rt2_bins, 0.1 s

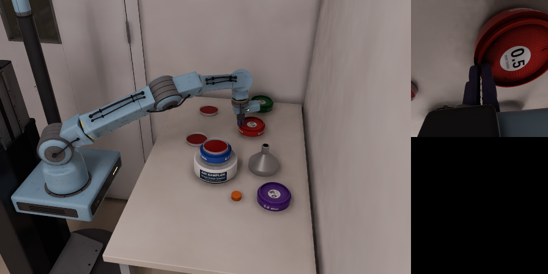R 657 371 48, 6 2 -100, 94 34 6, 3. Base. Camera 737 -932 890, -14 81 -58, 99 17 0

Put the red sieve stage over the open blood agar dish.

0 124 118 138 128 129 127 255 128 128 128
